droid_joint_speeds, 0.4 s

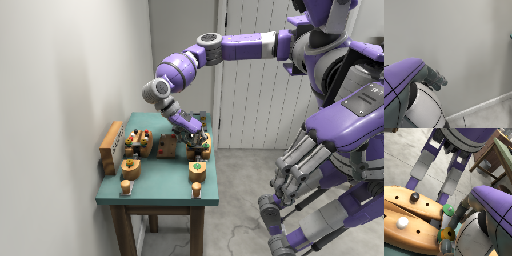R joints 116 17 -101 75 -56 90 67, 450 -25 54, 0 1 -100, -97 23 0, 10, tips 19 29 107, 18 63 108, 6 45 63, -10 42 56. L joints 130 120 -54 128 102 -93 21, 269 441 332, -1 0 -100, -98 -18 0, 96, tips 15 12 123, 21 -106 124, 4 -106 125, -13 -107 122. Torso joints 368. Base. Camera 438 709 573, 1 -85 -52, -100 -1 0

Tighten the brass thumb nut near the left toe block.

[0.08, -0.42, -0.16, -0.02, -0.53, 0.64, -1.43, 0.85, -0.002, -0.008, 0.000, -0.003, 0.006, 0.000, 0.000, -0.003, 0.013, 0.000, -0.001, 0.011, 0.00, 0.00, 0.00, 0.00, 0.00, 0.00, 0.00, 0.00, 0.000, 0.000, 0.000, 0.000, 0.000, 0.000, 0.000, 0.000, 0.000, 0.000, 0.000, 0.000, 0.000, 0.000, 0.000, 0.000]
